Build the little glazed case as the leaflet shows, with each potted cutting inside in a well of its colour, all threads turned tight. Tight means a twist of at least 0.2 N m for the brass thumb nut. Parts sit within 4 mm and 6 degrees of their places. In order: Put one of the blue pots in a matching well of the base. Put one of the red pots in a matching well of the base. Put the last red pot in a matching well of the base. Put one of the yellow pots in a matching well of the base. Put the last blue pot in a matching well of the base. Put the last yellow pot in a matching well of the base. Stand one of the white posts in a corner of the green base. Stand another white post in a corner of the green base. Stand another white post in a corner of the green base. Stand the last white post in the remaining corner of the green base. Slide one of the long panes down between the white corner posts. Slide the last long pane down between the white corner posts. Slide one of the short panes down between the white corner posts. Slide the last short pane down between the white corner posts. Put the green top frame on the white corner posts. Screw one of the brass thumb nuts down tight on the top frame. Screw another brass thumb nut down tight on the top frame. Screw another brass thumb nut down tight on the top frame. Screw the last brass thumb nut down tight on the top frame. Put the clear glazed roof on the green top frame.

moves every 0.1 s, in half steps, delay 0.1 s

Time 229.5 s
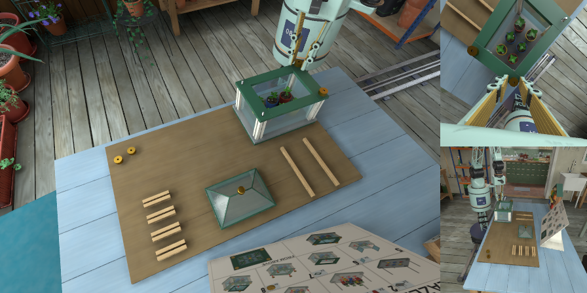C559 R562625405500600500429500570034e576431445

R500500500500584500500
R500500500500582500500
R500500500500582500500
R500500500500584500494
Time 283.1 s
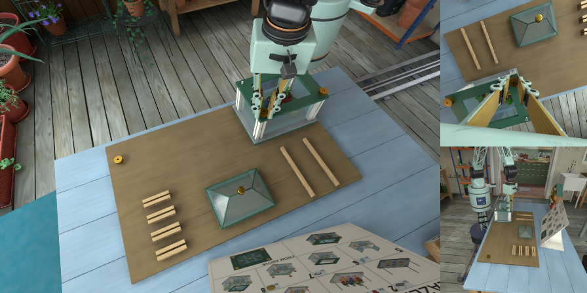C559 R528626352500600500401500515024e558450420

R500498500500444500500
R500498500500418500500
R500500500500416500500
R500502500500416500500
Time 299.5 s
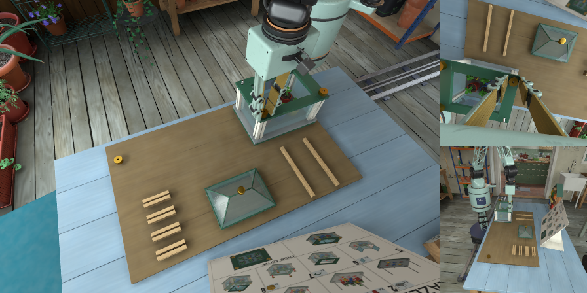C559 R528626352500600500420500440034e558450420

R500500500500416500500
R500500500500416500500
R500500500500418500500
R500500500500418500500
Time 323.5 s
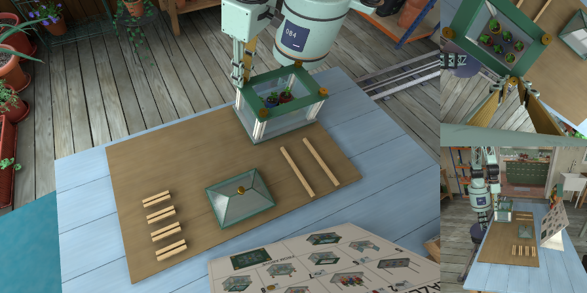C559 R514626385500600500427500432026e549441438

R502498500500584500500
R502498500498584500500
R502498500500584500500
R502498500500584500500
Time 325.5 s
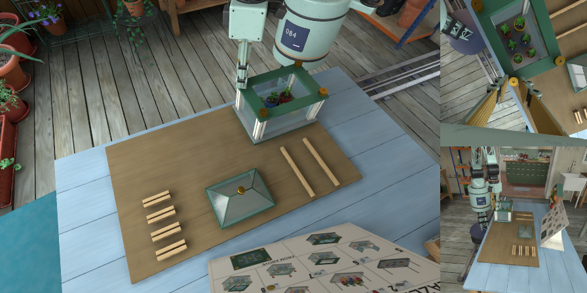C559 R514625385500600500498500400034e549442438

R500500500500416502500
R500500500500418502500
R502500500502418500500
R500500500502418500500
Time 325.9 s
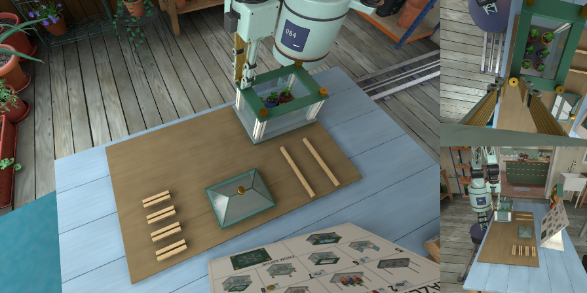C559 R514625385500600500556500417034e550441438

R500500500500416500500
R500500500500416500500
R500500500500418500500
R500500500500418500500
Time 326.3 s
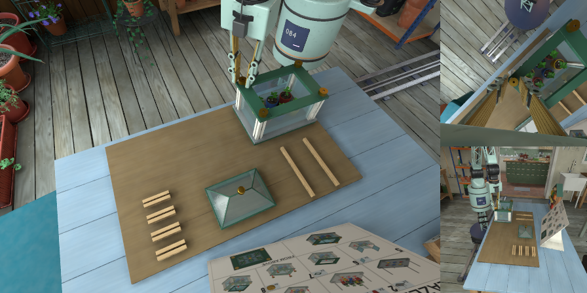C559 R514625384500600500594500465034e550441438

R500500500500418500500
R500500500500416500500
R500500500500418500500
R500500500500418500500
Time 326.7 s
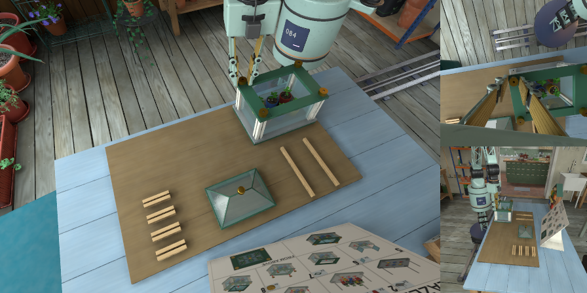C559 R514625384500600500597500525034e550441438

R500500500500418500500
R500500500502416500500
R500500500500416500500
R500500498500416500500
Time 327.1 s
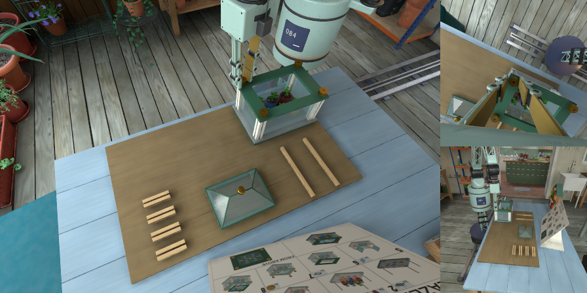C559 R514625385500600500565500576034e550442437

R500500500500418500500
R500500500500418500500
R500500500500416500500
R500500500500418500500
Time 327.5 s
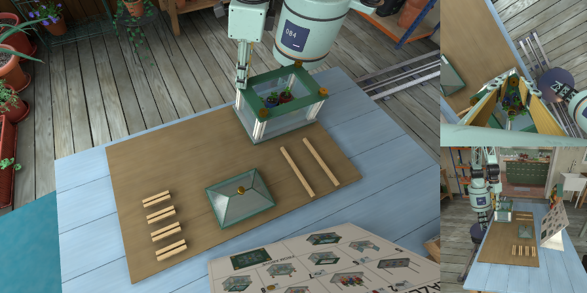C559 R514625384500600500509500600034e550442437

R500500500500418500500
R500500502500416500500
R500500500500418500500
R500500500500444500500
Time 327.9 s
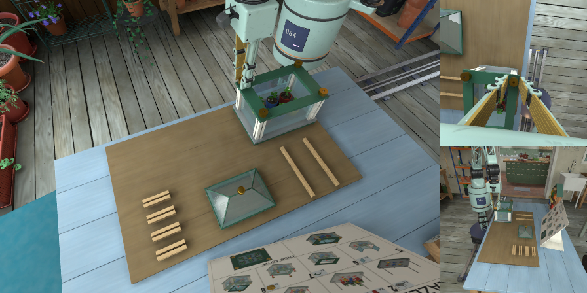C559 R514625385500600500450500587034e550442437

R500500500500478500500
hold
hold
R500500500500534500486
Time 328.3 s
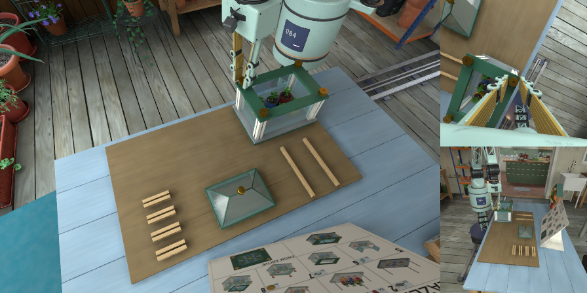C559 R514625385500600500436500577034e550442437

R500500500500568500500
R500500500500584500500
R500500500500584500500
R500500500500584500500
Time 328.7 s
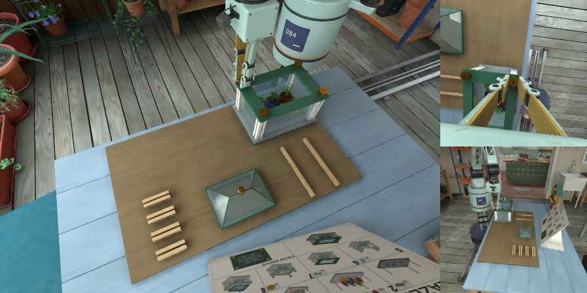C559 R514625385500600500477500597026e550442437

R500500500500584500500
R500500500500584500494
R500500500500584500500
R500500500500584500500
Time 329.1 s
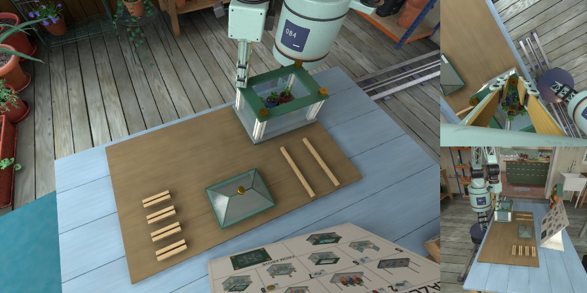C559 R514625385500600500538500592026e550442437

R500500500500582500500
R500500500500582500500
R500500500500584500500
R500500500500584500500
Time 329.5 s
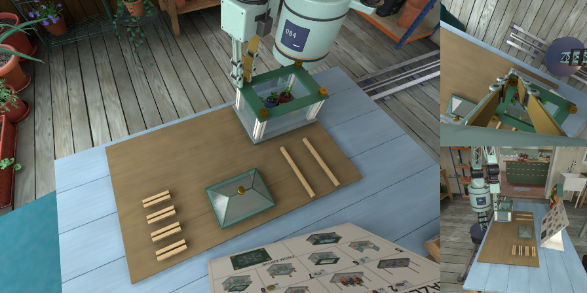C559 R514625385500600500584500554026e549442437

R500500500500582500500
R500500500500582500500
R500500500500584500500
R500500500500584500500
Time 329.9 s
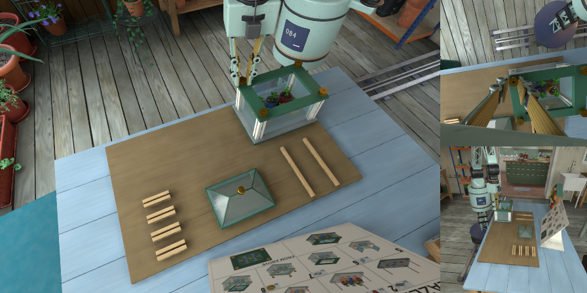C559 R514625385500600500600500495026e549442437

R500500500500584500500
R500500500500584500500
R500500500500584500500
R500500500500582500500
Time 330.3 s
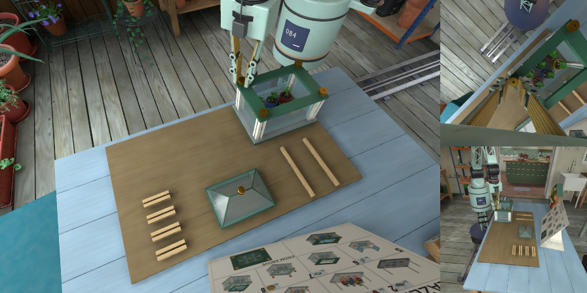C559 R514626385500600500578500438026e549442438

R500500500500582500500
R500500500500582500500
R498500500500582500500
R498500500500568500500
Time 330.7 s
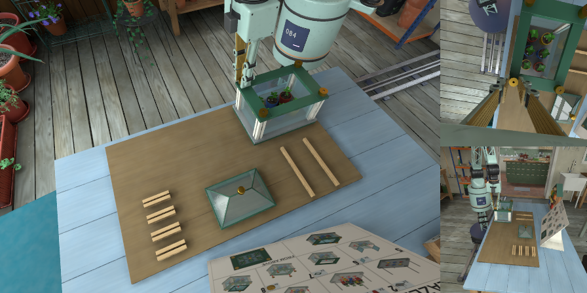C559 R514626385500600500529500404026e549442438

R500500500500546500500
R500500500500532502500
R500500500500528500500
R498500500500526500500
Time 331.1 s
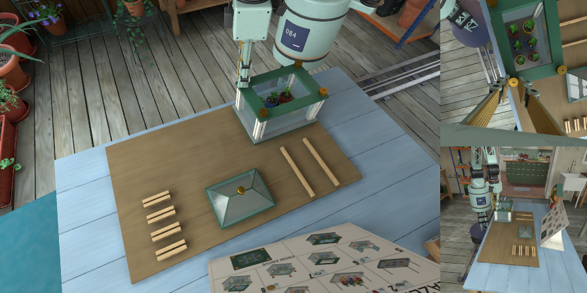C559 R514626385499600500495500400026e550441438

R498500500500526498500
R500500500500528500500
R500500500500528502500
R500500500500542502500
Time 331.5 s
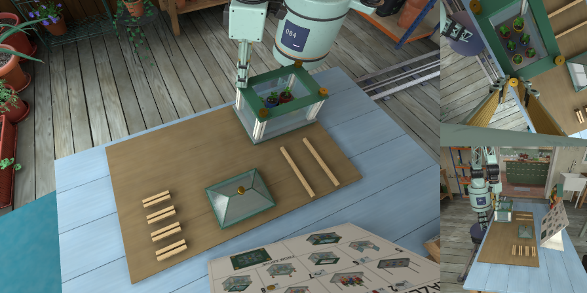C559 R514626385500600500476500403026e550441438

R498500500500564500500
R498500500500578498500
R498500500500582500500
R500498500500584502500
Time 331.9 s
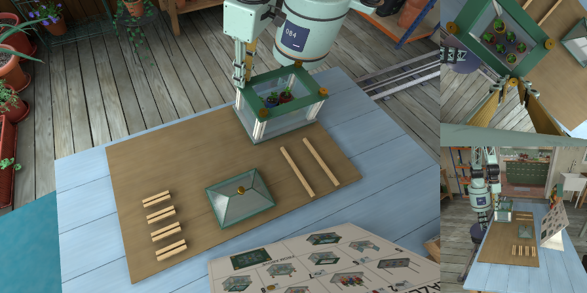C559 R514626385500600500434501425026e550442437

R500498500498584502500
R500498500498584500500
R498498500498584500500
R498498500500582500500
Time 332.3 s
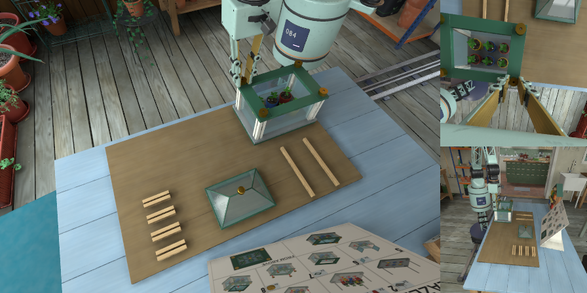C559 R514626385500600500403500477026e550441437

R500498500500582500500
R500498500500580500510
R500498500500530500508
R498498500500464500500
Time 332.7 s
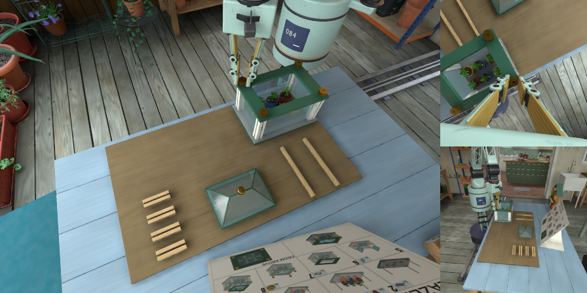C559 R514626385500600500406500533026e550442437

R500498500500424500500
R500500500500416500500
R500502500500414500500
R500502500500416500500
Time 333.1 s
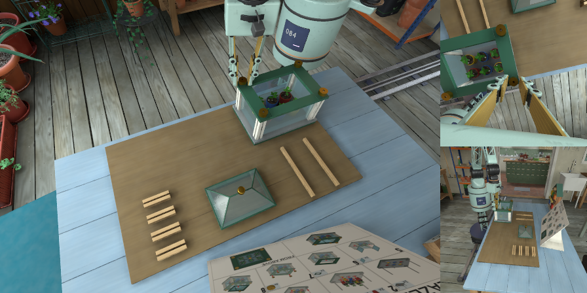C559 R514625384500600500402500481034e550441438

R500500500500418500500
R500500500500416500500
R500500500500416500500
R500500500500416500500
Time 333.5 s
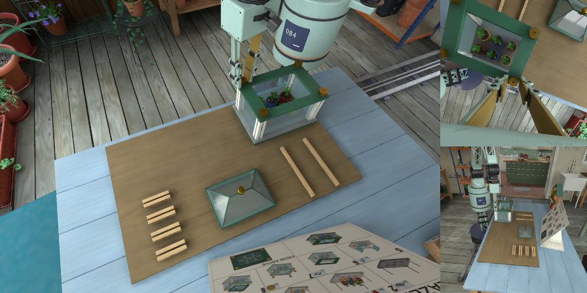C559 R514625384500600500431500428034e550441438

R500500500502418500500
R500500500502418500500
R500500500500418500500
R500500500500416500500
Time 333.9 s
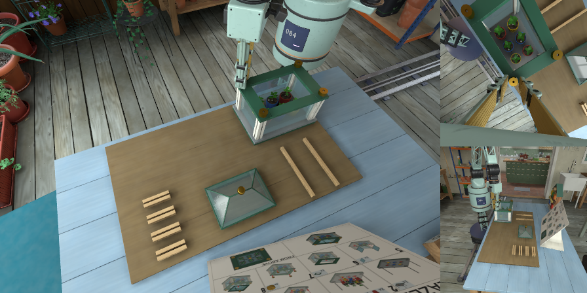C559 R514626384500600500485500401034e550442437

R500500500500416500500
R500500498500418500500
R500500502500418500500
R500500500500418500500
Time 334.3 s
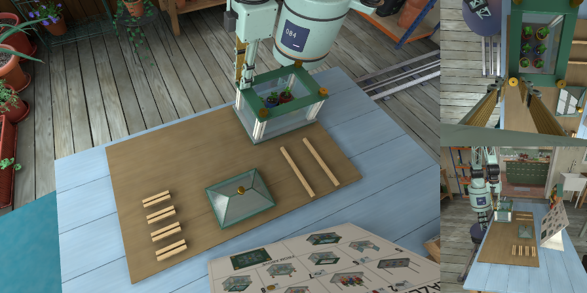C559 R514625384500600500545500410034e550441438

R500500500500416500500
R500500500500416500500
R500500500500418500500
R500500500502418500500
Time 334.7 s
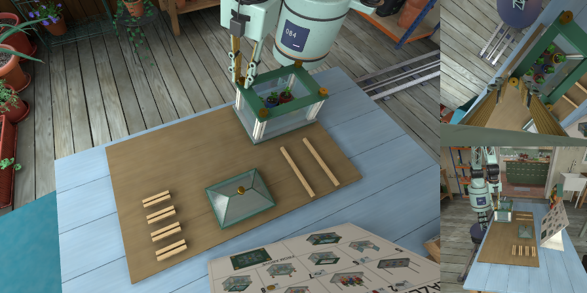C559 R514625384500600500588500453034e549442438

R500500500502418500500
R500500500500416500500
R500500500500416500500
R500498500500418500500
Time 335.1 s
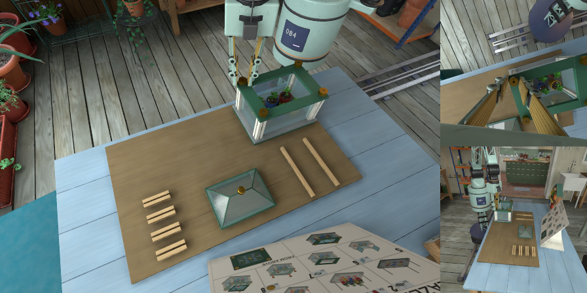C559 R514626384500600500599500512034e550442437

R500500500500418500500
R500500500500416500500
R500500500500416500500
R500500500500418500500
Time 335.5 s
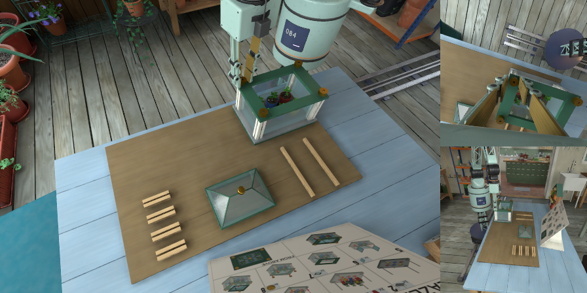C559 R514625384500600500574500567034e550442437

R500500500500418500500
R500500500500418500500
R500500500500416500500
R500500500500418500500
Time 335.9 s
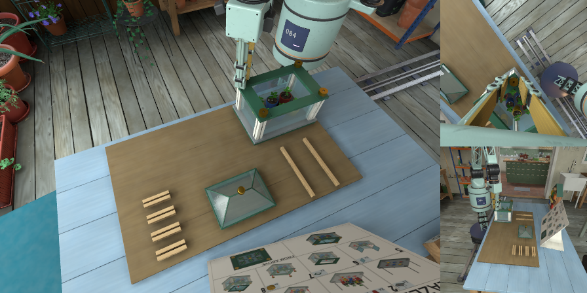C559 R514625384500600500522500597034e550442437

R500500500500418500500
R500500500500418500500
R500500500500416500500
R500500500500422500500
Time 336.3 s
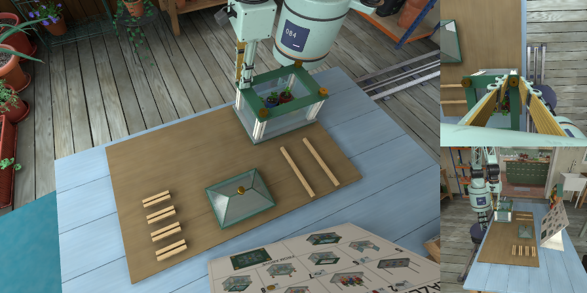C559 R514625384500600500462500593034e550442437

R500500500500450500500
hold
hold
hold
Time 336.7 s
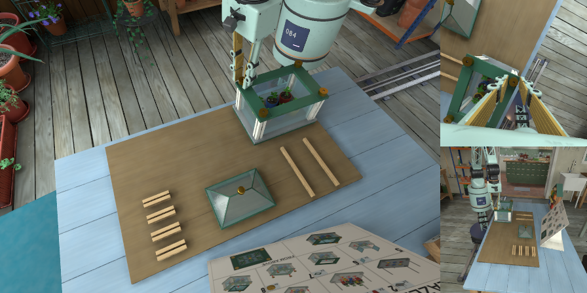C559 R514625384500600500436500577034e550441437

R500500500500534500486
R500500500500568500500
R500500500500584500500
R500500500500584500500
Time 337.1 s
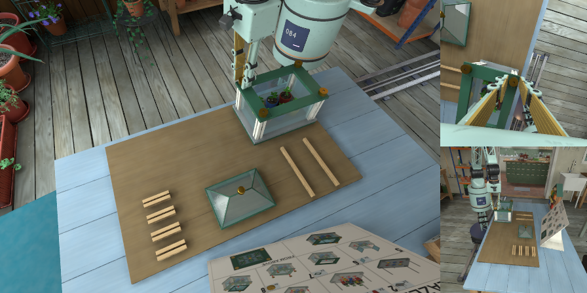C559 R514625384500600500464500593027e550442437

R500500500500584500500
R500500500500584500500
R500500500500582500500
R500500500500582500500
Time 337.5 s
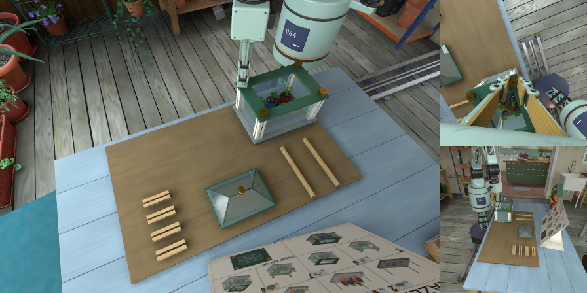C559 R514625385500600500524500597024e550442437

R500500500500584500500
R500500498500584500500
R500500498500582500500
R500500498500582500500
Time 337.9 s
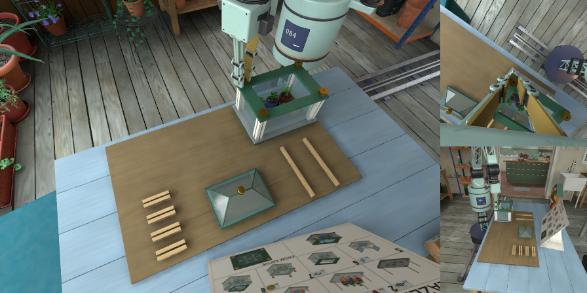C559 R514625385500600500576500565024e550442437

R500500498500584500500
R500500498500584500500
R500500498498582502500
R500500498498584502500
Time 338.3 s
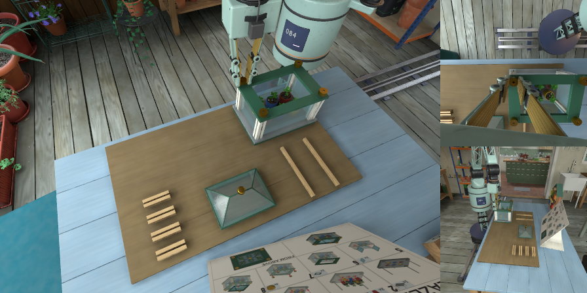C559 R514625385500600500600500510024e550441437

R498500498500584500500
R498500498500584498500
R498500498500582500500
R498500498498582502500
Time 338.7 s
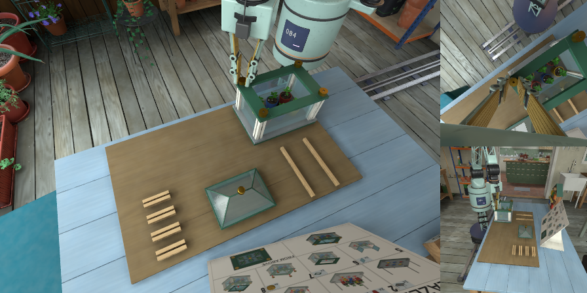C559 R514625385500600501587500451024e550442437

R498500498498584502500
R498500498500584500500
R498500498500584500500
R498500500498582500500
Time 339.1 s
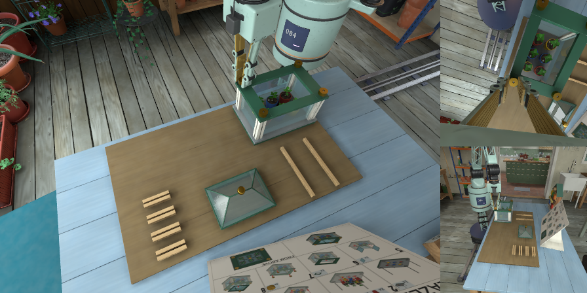C559 R514625385500600501543501410024e550442437

R498500500498584502500
R498500500500584502500
R498500500500582500500
R498500500498582500500
